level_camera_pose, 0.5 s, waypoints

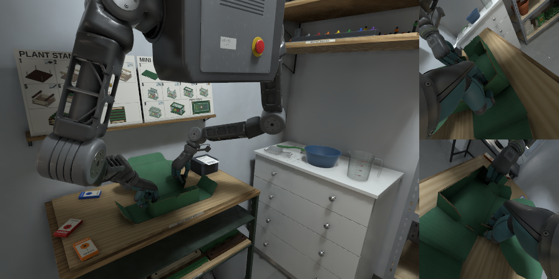R -116 504 1011, 3 99 15, -79 11 -61, 0, tips 16 41 124, 21 53 125, 6 53 125, -12 52 121. L -233 530 817, -5 100 6, -79 0 -62, 0, tips 19 -37 106, 20 -51 108, 7 -45 63, -10 -43 56. Base. Camera 1446, 1 29 96, 100 -2 0
R471626503503599515421511439000t500500500i500500500m500500500r500500500 L442632454495600506421500438000t500500500i500500500m500500500r500500500 B500500500

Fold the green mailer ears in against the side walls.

R475628499485588544418514444000t504534481i498479489m499488494r501496498 L442634454495600506421500438000t501481488i504519484
